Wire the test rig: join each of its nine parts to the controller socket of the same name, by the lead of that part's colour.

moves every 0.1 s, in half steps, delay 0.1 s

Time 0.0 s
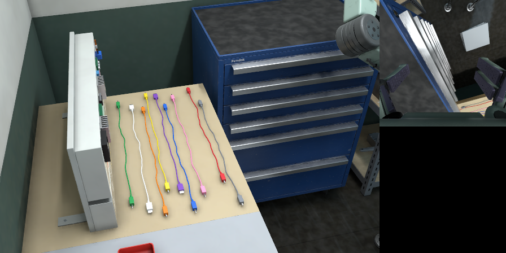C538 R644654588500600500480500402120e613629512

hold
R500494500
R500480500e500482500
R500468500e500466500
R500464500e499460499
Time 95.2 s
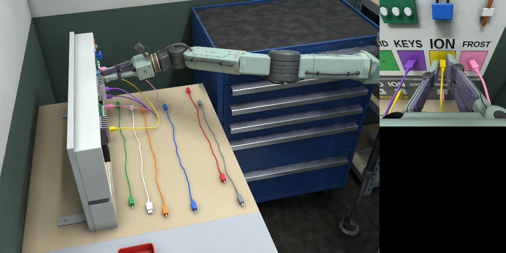C538 R429682557404518480480500598015e568661529

hold
R503498500
R523484503
R544470502500498500500
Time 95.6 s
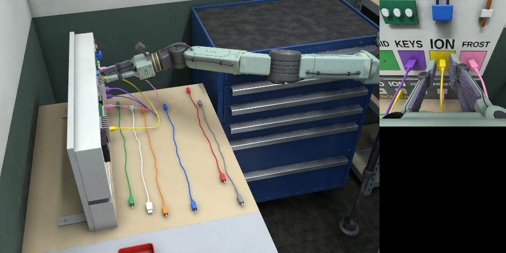C538 R429682557404518480480500598025e568661528

R562468486504490499500
R571478466506480497500e521452453
R577490447507472496500
R578500434509466494500
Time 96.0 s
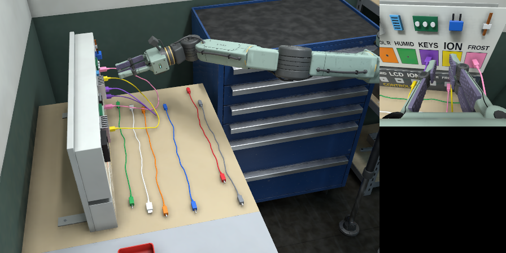C538 R443677553406519472471498596025e572652518

R572508423511464494500
R564516417513462496500
R553522408511462497500
R543530404511464497500
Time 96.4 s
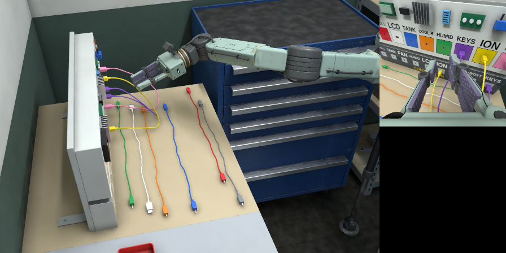C538 R458679536417525451447491585025e576647509

R534534398511462497500e507510479
R529538398511462500500e504514484
R523538401511464500500
R522542397511464500500
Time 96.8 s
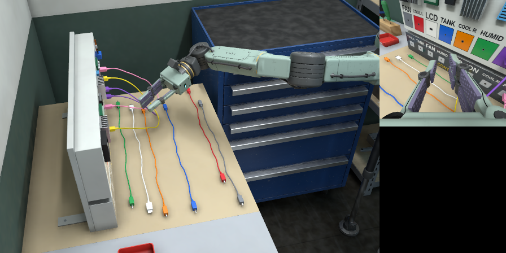C538 R465687512435531431425485564025e578651503

R523538401510466501500
R524540400511466503500
R523538401511466503500
R523538401510466504500
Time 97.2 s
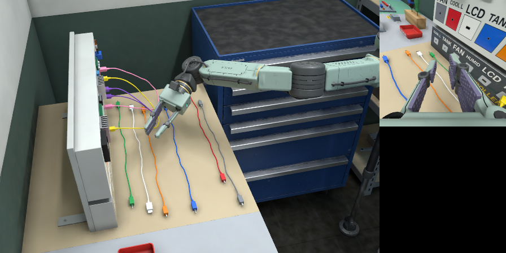C538 R470694493450536421413480545025e578656500

R523536401508466506500
R526536401510466504500
R526534401508468506500
R527534403508468506500
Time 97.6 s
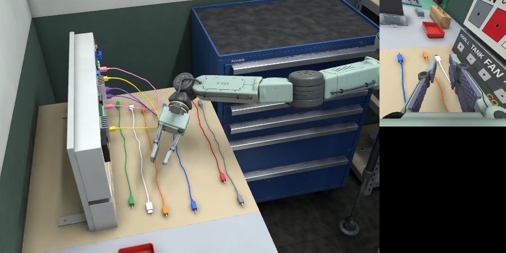C538 R475702472470541414406474520025e578662498

R526530410507470507500
R523524424506474506500
R517518441504480504500
R514514455503486503500
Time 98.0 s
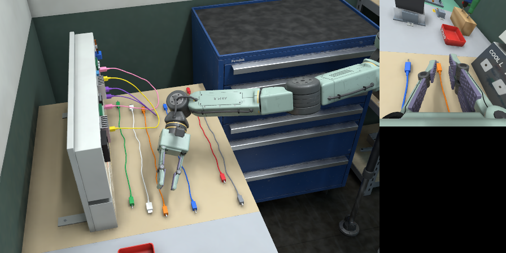C538 R480708454487544411405470499025e577668499

R507508476501492501500
hold
hold
hold
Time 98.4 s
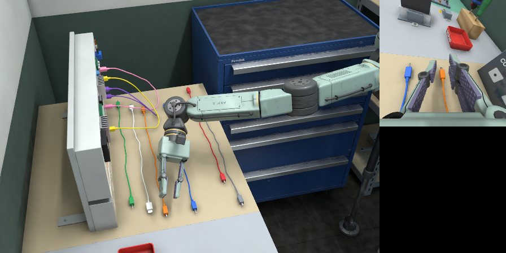C538 R481710449491545411405469494025e576671501

hold
hold
R494518497
R489534494500502503500
R487540496
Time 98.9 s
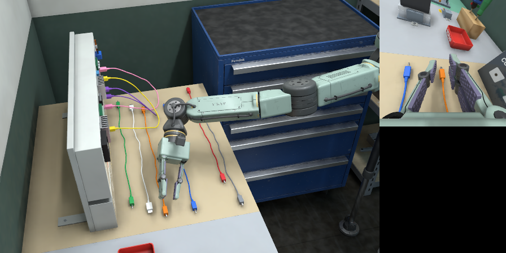C538 R480712449491545411405468494025e576672502

R489534497
R489528500
R490526499
R494514500
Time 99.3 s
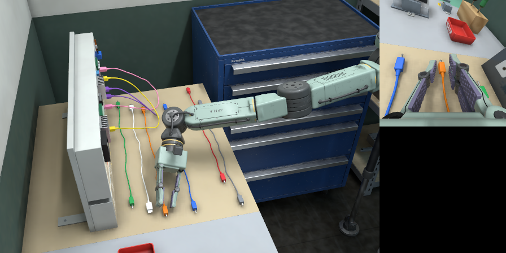C538 R478719448490545411406468494025e573678508

hold
R500500500
hold
hold
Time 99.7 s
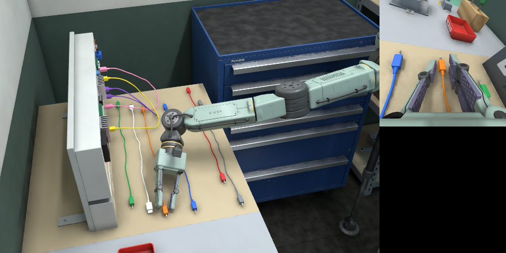C538 R478720448490545411406467495025e573679509

R500500500500500500475
hold
hold
hold
hold
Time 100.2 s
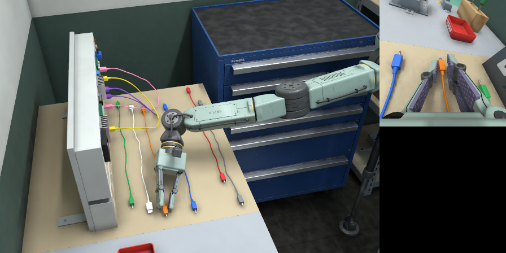C538 R477720448490545411406467495014e573679509

hold
hold
hold
hold
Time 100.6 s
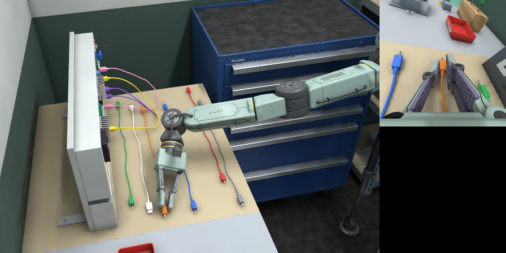C538 R478720448490544411406467495013e573678509

hold
R510478499
R520450494501502499500
R531428478500508500500
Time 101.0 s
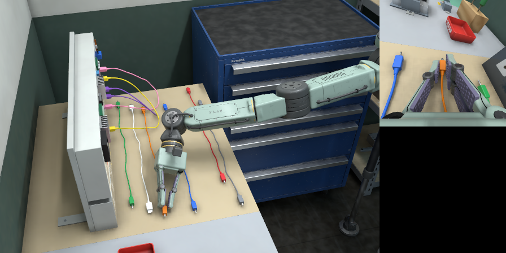C538 R478718448490544411406468495012e574677506

R538422462500512500500
R544418451500516500500
R547416448501518499500
R548416446500520500500
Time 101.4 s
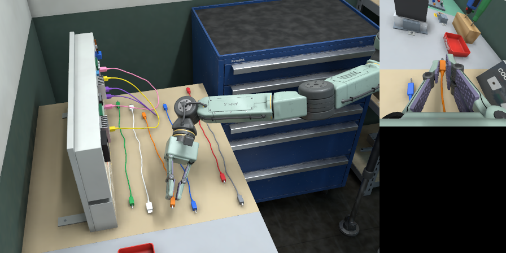C538 R486703441482544412405467503012e586664486

R547416445500520500500
R545416446500518500500
R547416445500518500500
R547416445500518500500e584446462
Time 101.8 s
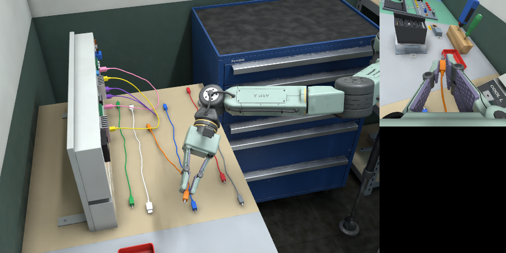C538 R496685430470545416407468516012e604651472

R547416445500520500500
R547416448500520500500
R547418448500520500500e578486471
R547418448500520500500e572496473
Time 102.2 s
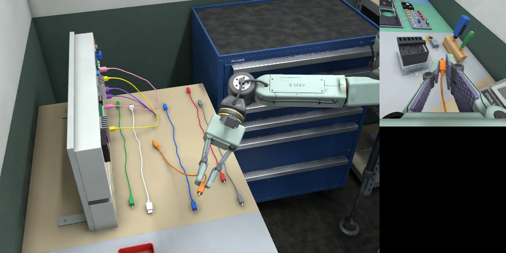C538 R506667419458545421410468529012e622641464

R541422454500518500500e564492482
R526432486500518500500e542500486
R501454530500516500500e516508493
R474488565
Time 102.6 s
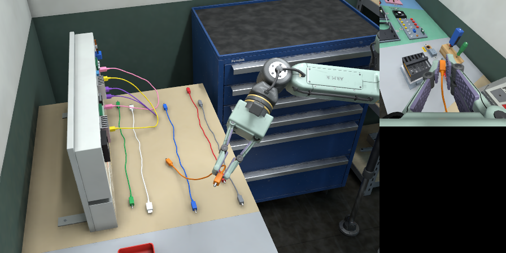C538 R514651411447545428415468542012e635640460

R457516585497504500500
R450528592497504500500
R450532595500508500500
R450530595501512499500
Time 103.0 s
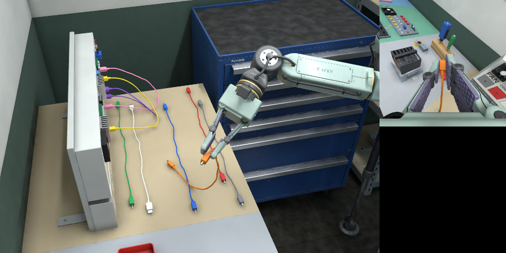C538 R505652430443544431418468547012e628641462

R450530595501516499500
R450530595501520499500
R450528592499524499500
R449528593499526499500e469508511
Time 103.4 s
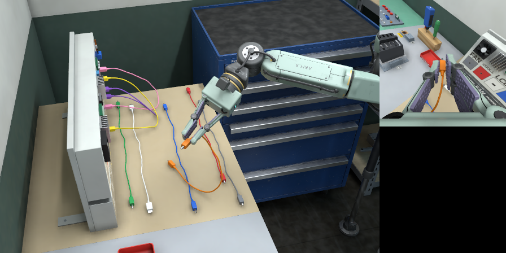C538 R495659450435545438424469557012e620644464

R450530595499528499500e472508511
R450528595500530500500
R450530595501530499500
R452528593499528499500
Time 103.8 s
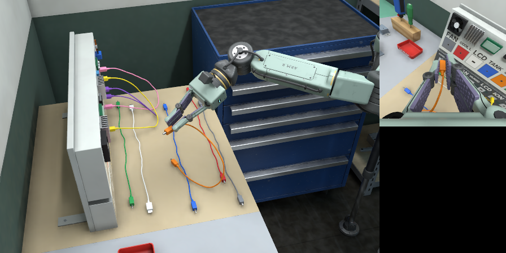C538 R485664468426545450435470570012e615646466

R450530595499528499500
R452528593499528499500
R452528593499528499500e465514521
R447530595499530499500e460516525
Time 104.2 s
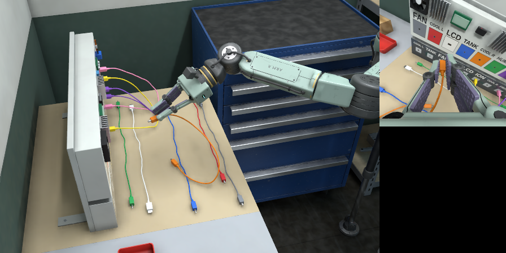C538 R475670488418546466450471582012e607650470

R446528587500530500500e459520527
R440530576500530500500e460524528
R438526559499528501500
R433520527499524501500
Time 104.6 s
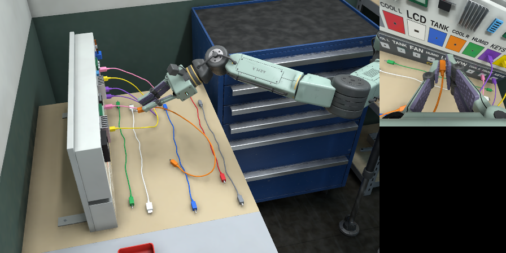C538 R461677508412546486471473592012e595655478

R434514498500518500500
R439506487500510500500
R452502488
R476500493
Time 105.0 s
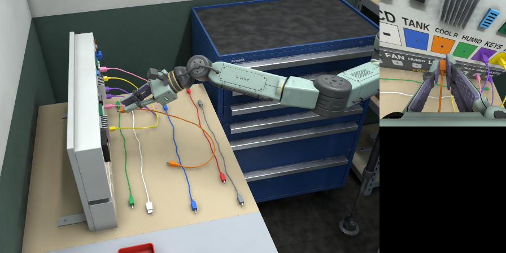C538 R449680509411546496481473594012e589658484

R492498494
hold
hold
hold
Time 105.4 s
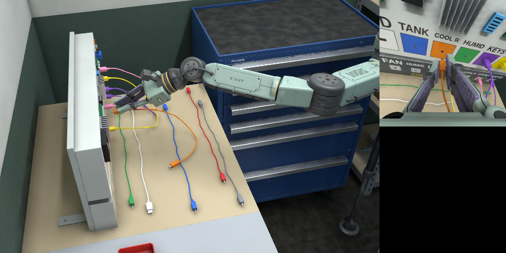C538 R446680508411546496481473594012e587659486

hold
R490500499493500499500
R482500499487500499500
R477500500486500497500
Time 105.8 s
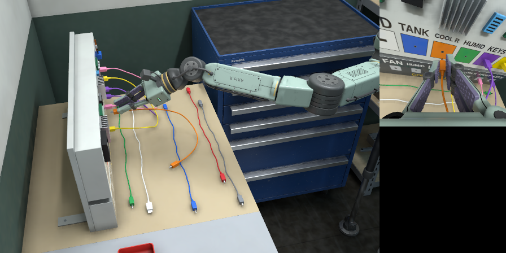C538 R445680508411546495481475595012e586659487

R480500497489500497500
R482498496493500499500
R484500496
R490502499
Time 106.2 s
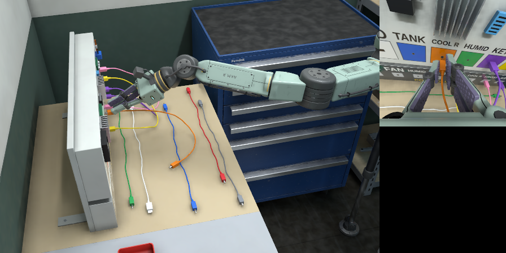C538 R441680508412547491481483597012e582658493

hold
hold
hold
R490502499
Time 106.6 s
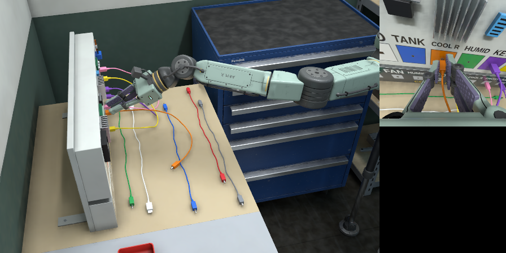C538 R440680508412547491481483597012e581658494

R482504496500500503500
R477506497
R473506496
hold
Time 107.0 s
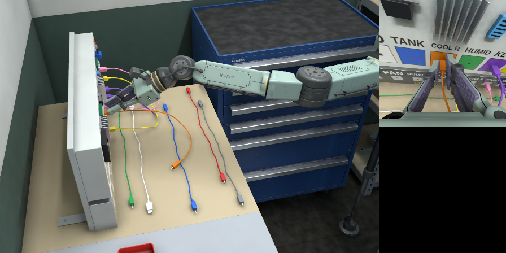C538 R438680507412547491481483597012e580659496

hold
hold
hold
R492502500
R501500501500500503500
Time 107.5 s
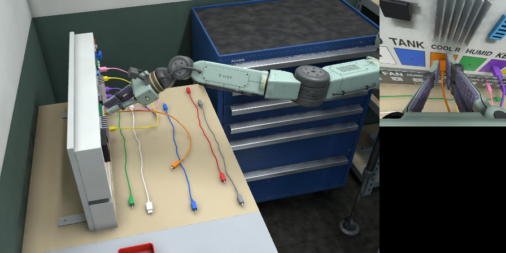C538 R438680507412547491481483597012e580659497

hold
R501500501
hold
hold
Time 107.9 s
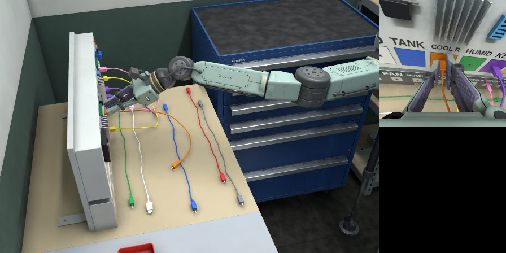C538 R438680507412546491481483597012e580659496

R501500501501500499527
hold
hold
hold
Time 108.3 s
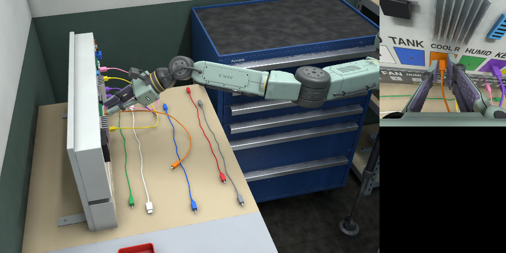C538 R438680508412547491481483597024e580659496

hold
hold
hold
hold
R514490500
